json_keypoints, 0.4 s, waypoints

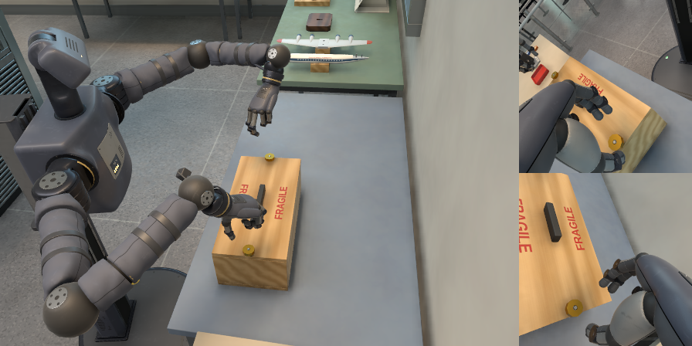R 484 -246 247, 0 -1 -100, 81 58 0, 51, tips 15 14 125, 23 79 125, 6 80 125, -10 40 66, -21 39 60. L 530 181 249, 0 0 -100, 55 84 0, 51, tips 15 -14 124, 24 -79 125, 6 -79 126, -10 -40 66, -21 -39 59. Base. Camera 573 -971 1054, -4 75 -66, 100 -1 -7
{"right": {"points": [483.6, -244.7, 366.8, 455.1, -266.0, 246.9, 512.6, -225.1, 246.7], "thumb": [15.3, 13.9, 124.6], "index": [23.3, 79.2, 125.2], "middle": [6.1, 79.6, 125.2], "ring": [-10.0, 39.9, 66.0], "little": [-21.2, 38.7, 59.9]}, "left": {"points": [530.2, 180.6, 368.7, 549.7, 210.1, 248.8, 510.9, 151.1, 248.7], "thumb": [15.2, -13.7, 124.3], "index": [24.0, -79.4, 125.3], "middle": [6.1, -79.4, 125.5], "ring": [-10.1, -40.1, 65.8], "little": [-21.1, -38.9, 59.5]}, "base": [0.0, 0.0, 0.000]}

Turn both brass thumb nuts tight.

{"right": {"points": [484.8, -242.0, 347.0, 461.3, -259.8, 227.1, 508.5, -226.0, 226.9], "thumb": [15.4, 24.9, 123.6], "index": [23.3, 74.2, 125.2], "middle": [6.1, 74.6, 124.2], "ring": [-10.0, 40.9, 64.0], "little": [-21.2, 39.7, 57.9]}, "left": {"points": [530.1, 180.5, 368.7, 549.8, 210.1, 248.7, 510.6, 150.7, 248.7], "thumb": [15.3, -13.7, 124.3], "index": [24.0, -79.6, 125.4], "middle": [6.1, -79.6, 125.6], "little": [-20.7, -39.0, 59.6]}}
